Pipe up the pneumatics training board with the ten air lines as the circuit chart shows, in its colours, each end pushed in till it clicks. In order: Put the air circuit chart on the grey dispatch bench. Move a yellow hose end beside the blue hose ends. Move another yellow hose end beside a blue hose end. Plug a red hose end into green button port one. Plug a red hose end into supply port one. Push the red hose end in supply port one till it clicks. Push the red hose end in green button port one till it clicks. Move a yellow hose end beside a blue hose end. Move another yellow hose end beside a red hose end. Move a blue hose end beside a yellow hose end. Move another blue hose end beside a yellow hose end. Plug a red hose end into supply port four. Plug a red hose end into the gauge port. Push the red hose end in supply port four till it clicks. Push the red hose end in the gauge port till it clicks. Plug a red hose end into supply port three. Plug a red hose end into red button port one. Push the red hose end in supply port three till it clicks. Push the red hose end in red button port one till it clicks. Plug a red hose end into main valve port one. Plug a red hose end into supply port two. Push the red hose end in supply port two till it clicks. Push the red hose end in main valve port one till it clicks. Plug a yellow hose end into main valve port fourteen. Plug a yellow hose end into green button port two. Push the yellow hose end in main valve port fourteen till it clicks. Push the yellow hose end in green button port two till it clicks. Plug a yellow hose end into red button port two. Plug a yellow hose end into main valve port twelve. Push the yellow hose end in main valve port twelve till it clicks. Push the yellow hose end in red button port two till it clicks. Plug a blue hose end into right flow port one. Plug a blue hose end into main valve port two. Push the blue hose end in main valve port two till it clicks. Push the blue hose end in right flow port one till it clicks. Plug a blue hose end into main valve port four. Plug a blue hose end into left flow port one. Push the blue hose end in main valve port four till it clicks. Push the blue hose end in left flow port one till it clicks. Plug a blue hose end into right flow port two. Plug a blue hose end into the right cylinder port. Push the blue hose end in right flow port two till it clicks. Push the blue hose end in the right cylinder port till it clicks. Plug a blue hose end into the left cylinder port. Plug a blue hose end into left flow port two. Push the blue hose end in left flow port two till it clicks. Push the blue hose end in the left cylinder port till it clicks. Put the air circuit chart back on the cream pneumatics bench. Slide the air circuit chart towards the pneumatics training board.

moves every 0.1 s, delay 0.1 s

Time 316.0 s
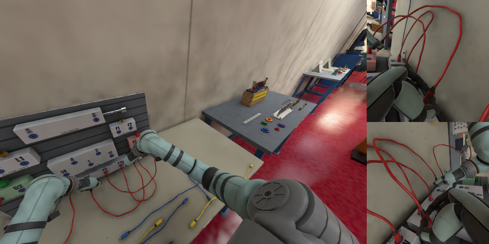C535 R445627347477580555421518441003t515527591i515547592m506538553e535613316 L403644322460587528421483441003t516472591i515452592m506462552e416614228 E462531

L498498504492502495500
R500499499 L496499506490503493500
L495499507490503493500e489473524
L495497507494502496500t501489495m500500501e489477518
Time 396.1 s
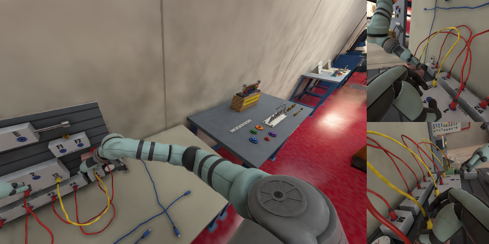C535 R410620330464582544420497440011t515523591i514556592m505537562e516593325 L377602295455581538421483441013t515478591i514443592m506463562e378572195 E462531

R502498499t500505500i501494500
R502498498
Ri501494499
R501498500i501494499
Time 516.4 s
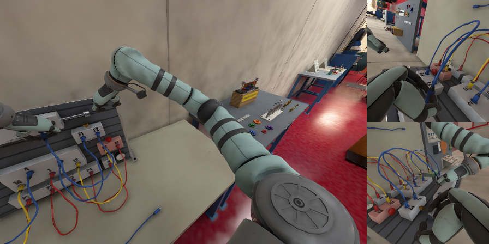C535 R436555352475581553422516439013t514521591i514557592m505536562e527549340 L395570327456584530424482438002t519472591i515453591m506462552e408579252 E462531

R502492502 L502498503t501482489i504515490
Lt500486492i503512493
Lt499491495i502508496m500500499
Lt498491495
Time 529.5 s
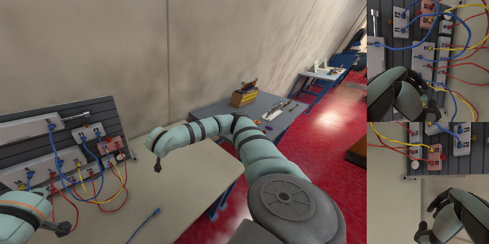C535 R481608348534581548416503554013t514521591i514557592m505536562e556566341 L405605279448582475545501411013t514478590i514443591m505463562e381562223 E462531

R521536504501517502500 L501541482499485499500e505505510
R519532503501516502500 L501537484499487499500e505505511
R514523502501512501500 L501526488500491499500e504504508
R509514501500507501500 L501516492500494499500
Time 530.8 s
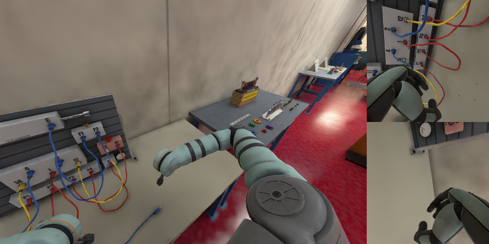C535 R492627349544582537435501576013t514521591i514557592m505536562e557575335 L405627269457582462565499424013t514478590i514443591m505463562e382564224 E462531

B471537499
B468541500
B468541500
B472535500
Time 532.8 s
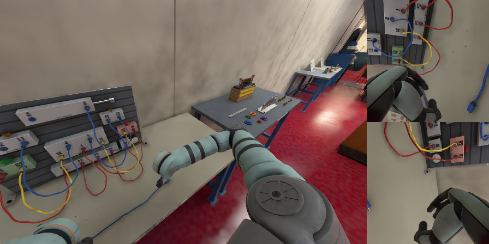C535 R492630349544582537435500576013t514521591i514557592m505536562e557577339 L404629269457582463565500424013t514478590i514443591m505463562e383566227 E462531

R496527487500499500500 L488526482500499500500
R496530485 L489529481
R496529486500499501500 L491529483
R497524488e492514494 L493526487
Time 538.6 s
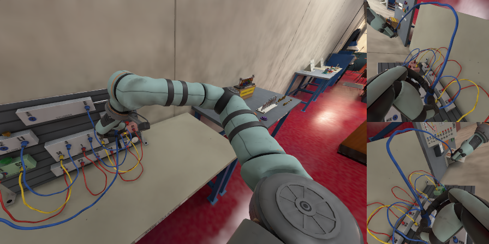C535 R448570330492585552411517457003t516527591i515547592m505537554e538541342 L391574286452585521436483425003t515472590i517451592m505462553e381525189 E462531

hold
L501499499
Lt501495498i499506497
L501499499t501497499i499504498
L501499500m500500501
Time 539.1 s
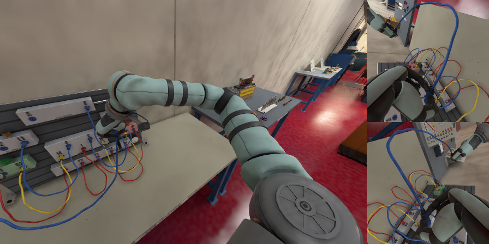C535 R448570330492585552411517457003t516527591i515547592m505537554e539541342 L391574286452585521436483425003t515472590i516451592m505462553e381525189 E462531

hold
hold
hold
hold
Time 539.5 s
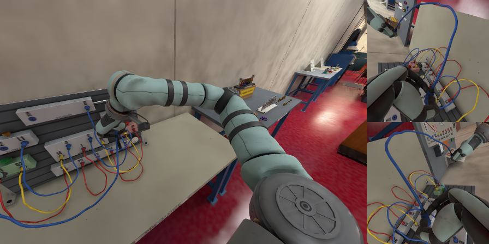C535 R448570330492585552411517457003t516527591i515547592m505537554e539541342 L391575286452585521436483425003t516472591i515451592m505462554e381525189 E462531

Lt500496498m500501501 B501501500
B509506500
B521515500
Lt500495498m500500499 B532523500
Li501505497 B540528500
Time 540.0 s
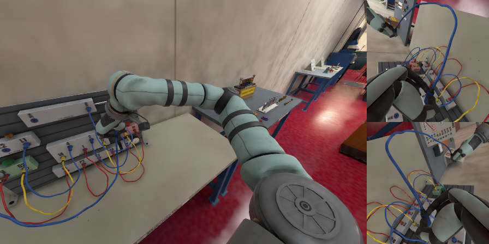C535 R447570330491585552411517457003t516527591i515547592m505537554e535542343 L389573286451585521437482425003t515472591i515451592m505463554e377526191 E462531

Lm500499499 B544531500
B545532499
B540529499
Lm500500499 B532523500
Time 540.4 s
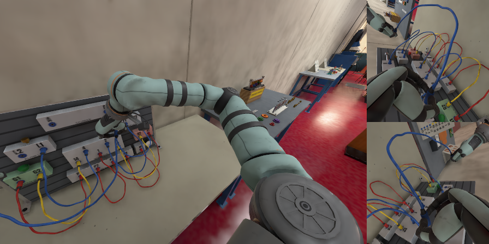C535 R448571330492585551411518457003t516527591i515547592m505537554e538541342 L391575286453586521436483425003t515472591i515452592m505462553e380525190 E462531

Rt499504498m500500501 B521515500
B509506500
hold
hold
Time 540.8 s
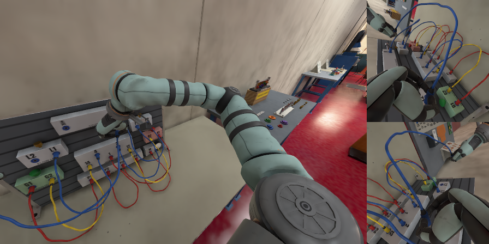C535 R449571329492585552411518457003t515527591i515547592m505537554e542541341 L392575285453585521436483425003t515472591i515452592m505462552e384525188 E462531

hold
hold
hold
hold
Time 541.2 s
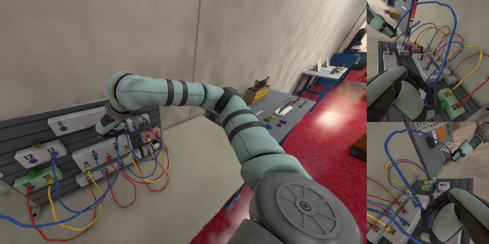C535 R447570330492585552411517457003t515527591i515547592m505537555e538541342 L390574286452585521436483425003t515472591i515452592m505462552e381526190 E462531

hold
hold
hold
hold
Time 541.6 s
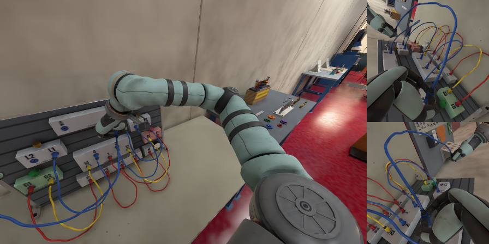C535 R448570330492585552411517457003t515527591i515547592m505537555e539541342 L391574286452585521436483425003t515472591i515452592m505462552e381525189 E462531

Le496511503
Le492524503
Le490533503
L501499499e491534505
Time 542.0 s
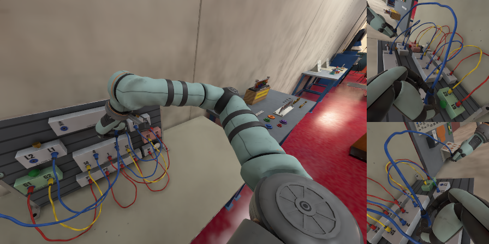C535 R448570330492585552411517457003t515527591i515547592m505537555e539541342 L391574286452585521436483425003t515472591i515452592m505462552e378534190 E462531

Lt500494498i501506497e492535508
Le494539510
Lt500493497e495544512
Li501507496e498544515
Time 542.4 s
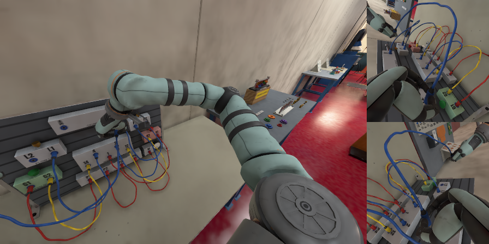C535 R448570330492585552411517457003t515527591i515547592m505537555e539541342 L391574286452585521436483425003t515472591i515452592m505462552e376551193 E462531

L502499500t501492496e501547520
Le505548525
Li502508496e510549529
Lt500492497e514546532
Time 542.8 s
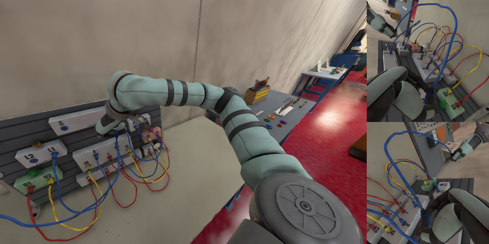C535 R448570330492585552411517457003t515527591i515547592m505537555e539541342 L391575286453586521436483425003t515472590i515452592m505462552e378572203 E462531

Le519542535
Le522538537
Le524531536
Le525525535
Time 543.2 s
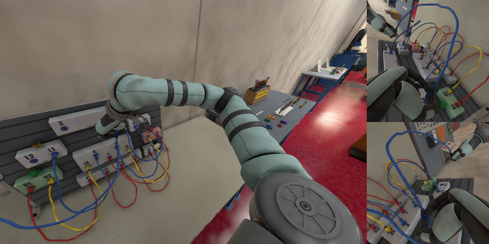C535 R448570330492585552411517457003t515527591i515547592m505537555e539541342 L390575285453586521436484425003t515472591i517452592m505462552e387589217 E462531

Le524518531
L502497500
Le505502508
L502497500
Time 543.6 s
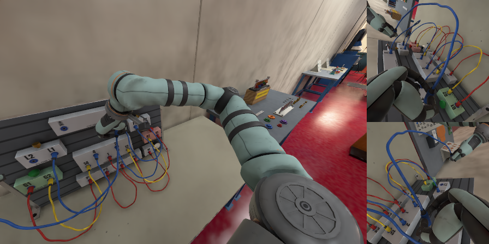C535 R448570330492585552411517457003t515527591i515547592m505537555e538541342 L390575285453586521436483425003t515472591i517452592m505462552e393594224 E462531

hold
hold
Re496510501
Re489531502
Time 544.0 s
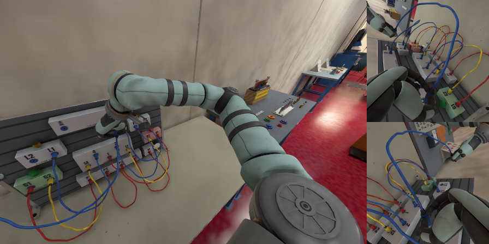C535 R448570330492585552411517457003t515527591i515547592m505537555e538543342 L390575286452585521437483425003t515472591i517452592m505462552e393594225 E462531

Re484545501
Rt501505498i501495497e479550497
Rt501506498m500500499e475551492
Ri501494496e471549487
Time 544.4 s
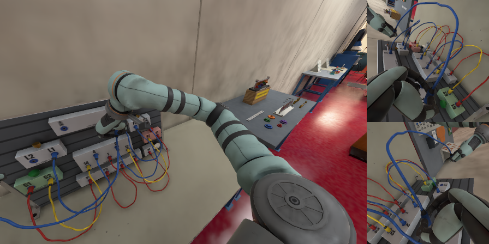C535 R448570329491585551411517457003t515527591i515547592m505537555e532558342 L390575286452585521436483425003t515472591i517452592m505462552e393594225 E462531

Rt500507497i501493496e469545482
Rt501508497m500501499e467542478 Lt502493496i500508495
Rt501509496i502493496e466537474
Re467531472
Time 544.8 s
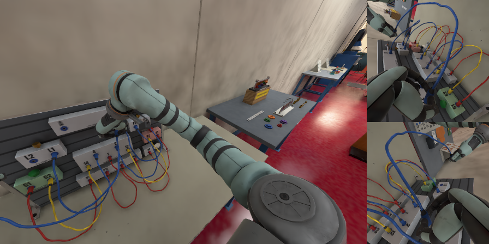C535 R448570330491586551411517457003t515527591i515547592m505538553e517582332 L391574286452585521437483425003t515472591i516452592m505462552e393594225 E462531

Re470524472
Re479514480 Lt500495498i501505497
Lt500496499i501504498
Rt501506498i500494497 Lm500500501
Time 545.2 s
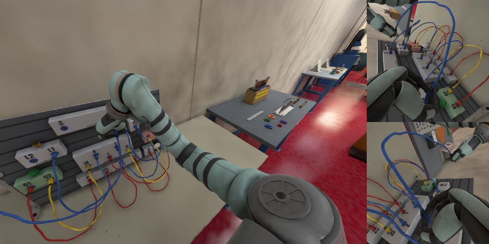C535 R448570330491586551411517457003t515527590i517547592m505538553e509588324 L391574286452585521436483425003t516472590i515452591m505462552e393593225 E462531

Rt501504498i499496498
Lt500495498
Rm500499501 L501499500t500494497i501505497
R497498498501499500500t501508496i501493496 L502500504500502500500t500490495i501509495m500500501
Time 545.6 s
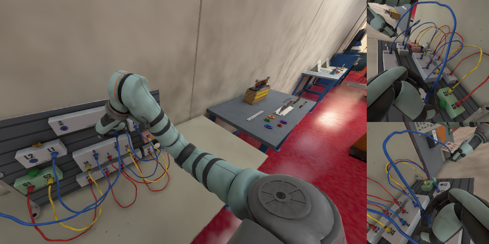C535 R448570330492585552411517457003t515527591i516547592m505538553e508588324 L391574286452585521436483425003t516473591i516452592m505462553e393594225 E462531

R492498497501496501500t501510495i502491495 L503502510499505499500t501487494i502511493
R486498495502493501500m500500499e486504487 L504506519498508498500m500500499e507499513
R481498494503491502500t501510496e484502486 L503509527497511498500t501489495i502510494e508497516
R478499495504490502500t501511496i499490494e483503483 L500510531498512498500t501488494i502511493e511497519
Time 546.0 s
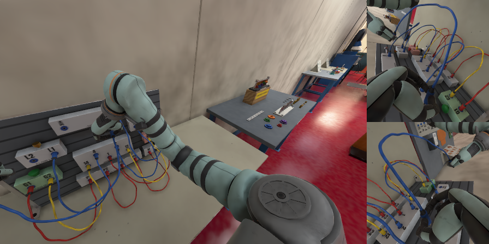C535 R442570328487584553414517451002t515528590i519547592m505537553e503589320 L391577293456587523429482431003t516472591i516452592m505462553e396593230 E462531

R478500496504491502500t502512494i498488492e484503484 L497512532498510498500t501487493i502513492e511496519
R481502501503493502500t503514493i500486491e490502489 L494514526499507499500t501485492i503514491e508497513
R485505506502495502500t503516491i502485489e496501496 L492516519500505500500t501483490i503516489e505501507
R489506509501497501500t503518490i503483488e502500502 L494517512t502481489i504517488e507506504
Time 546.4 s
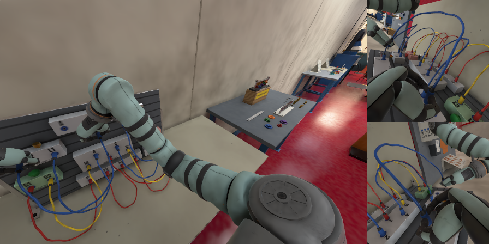C535 R433572328479581554421518442002t515527590i516547592m505537553e499590316 L389584305462589525420483442002t516472591i516452591m505462552e399592236 E462531

R492506510t503520488i504482487e505499506 L497518506t502481488i504518487
R496504508501499501500m500501500e506498506 L500514501t501482490i503516489
R498502505t503518489i504483488e505499505 L501509499t500487493i503513492
Rt502514493i503487492m500501499 L501503499t499491496i502509495m500500499
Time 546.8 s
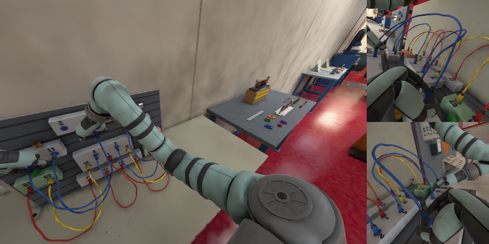C535 R429574332477581554422518440002t515528591i515547592m505537553e500589317 L388591308462589526420483443002t517472591i515452591m505462552e402595235 E462531

R501499500t501510495i502491495 L501500499
hold
Lm500500501
hold
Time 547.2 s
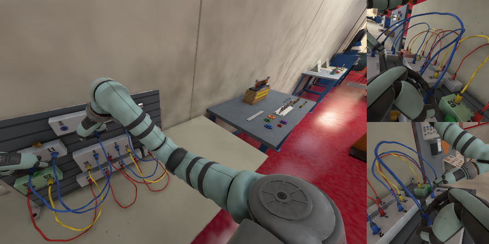C535 R428575333477580555422518440003t516527591i517547592m505538552e501589318 L388592308462589526420483443002t515472591i516452592m505462552e402596235 E462531

hold
hold
L501497499
hold
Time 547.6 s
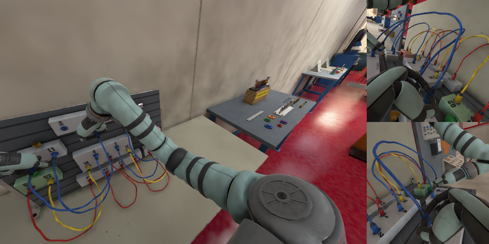C535 R428575333477580555422518440003t515527590i517547592m505538552e501589318 L388592308462589526420483443002t515472591i517452592m505462553e402596235 E462531

hold
hold
L499499503497498498500
L496499507495497497500
L494498508495497497500
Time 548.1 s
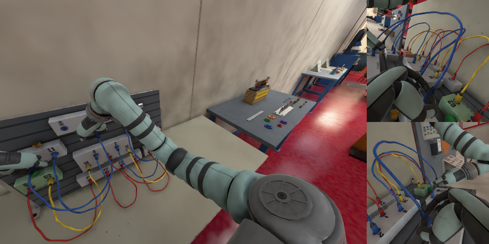C535 R428575333477580555422518440003t515527590i517547592m505538552e501589318 L387592309463590524420483442002t515472591i517452592m505462553e402595236 E462531

L493498508496497497500t501489494i501511493
L494498507t501487493i501513492
L495498506t502485491i502514490
L496498504t502483490i502516489
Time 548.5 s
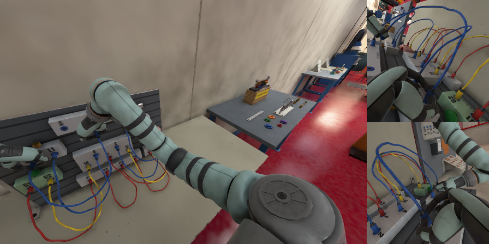C535 R428575333477580555422518440003t515527590i517547592m505538552e501589318 L384592312466592518421483441002t516472591i517452592m505462553e401589240 E462531

L496498503t501482489i502518487
Lt501481489
Li504519486
hold
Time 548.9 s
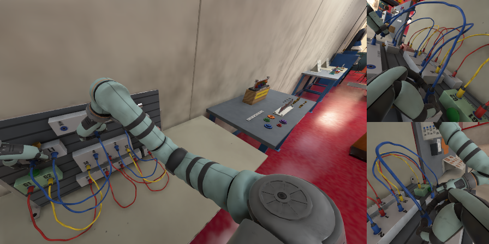C535 R428575333476580555422518440003t515527590i517547592m505538552e500589319 L382592314466592518421482441002t517471590i516451592m505462553e400589241 E462531

L497499501
hold
hold
hold
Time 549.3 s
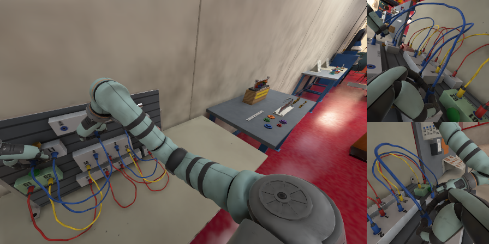C535 R428575333476580555422518440003t515527590i517547592m505538552e500589319 L382592314466592518421482441002t517471590i516451592m505462553e400589242 E462531

L498499500t500490495i502511494
L500499500t499500500i500501500
Rt502510496i500490494m500499501 L501498499t500501500i500499500
L502498499t499502500i498498500
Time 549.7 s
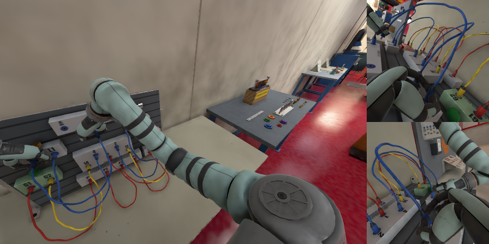C535 R428575333477580555422518440003t515527590i517547592m505538552e501589318 L383592314466592518422483441003t518472591i517451592m505462553e401589241 E462531

Lt500502500i499498500
L503498498501500500500t500503500i499497500
L503498497504500500500t499506501i499494500m500501504
L503499495508500500500t498504500i499495499m500500505
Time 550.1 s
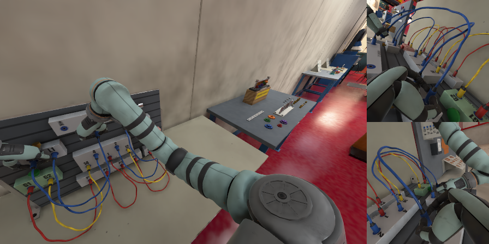C535 R428575333477580555422518440002t516527591i515547592m505537553e501589318 L383592313466592519422483440007t518475591i515448592m505462553e401589240 E462531

L505500492514501500500t497502499m500500505e511524491
L506500491519501499500m500500505
L505500491517500499500t499499500m500501504
L503500493513500500500m500501504
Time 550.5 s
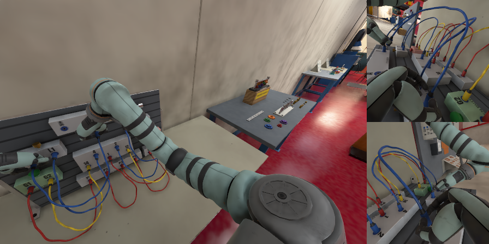C535 R428575333477580555422518440002t516527591i515547592m505537553e501589318 L385592311467585542421500439012t515478590i515444591m505463560e407602235 E462531

L502500497507500500500
hold
hold
L501498499
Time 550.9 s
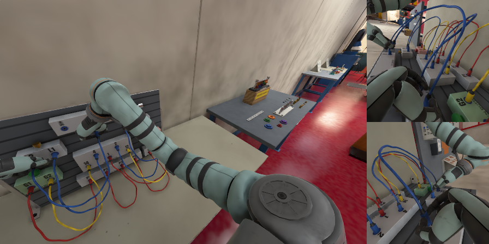C535 R428575333477580555422518440002t516527591i515547592m505537553e501589318 L386593310467582547421504439011t515477591i515444591m505464562e409605233 E462531

Lt500498500i500502500
L502498498t500495500i500505501
L503497498500501500500
Li501505500
Li501506500
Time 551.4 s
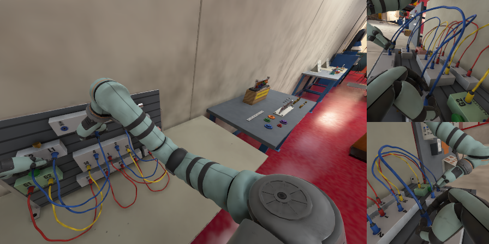C535 R428575333477580555422518440002t516527591i515547592m505537553e501589318 L386592310467582547421503439005t515473591i515448592m505464562e408605233 E462531

L501498500i501506500
L500498501t500499500i501505500
L500498501t500497500i501506499
Rt500510495 L500498501t500496500i500501500
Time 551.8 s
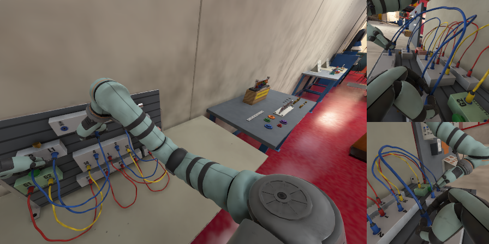C535 R428575333477580555422518440002t516527591i515547592m505537553e501589318 L386592310468582547421503439000t515472591i516454592m505464562e408605233 E462531

L500498501t500499499i500502499
L500497502t500496497i500505497m500500498
L500497502t500493495i501508494m500500497
L500497502i502508495
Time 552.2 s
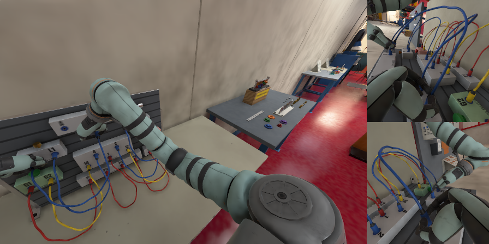C535 R428575333477580555422518440003t516527591i515547592m505537553e501589319 L385592311468582547421504439001t515472591i515454592m505464561e408604234 E462531

Lt500491495i502509495m500500497
Lt499491496m500500497
Lt499491496
Lm500500497
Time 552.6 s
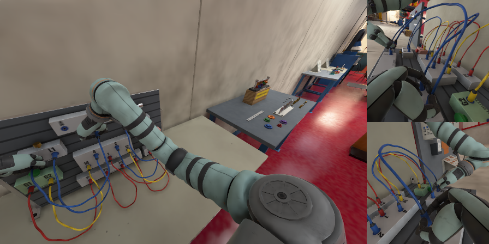C535 R428575333477580555422518440003t516527591i515547592m505537553e501589319 L385591312467582547421504439000t517472590i520456592m506464558e408604234 E462531

hold
L501498502
L502498503m500500498
L500498504
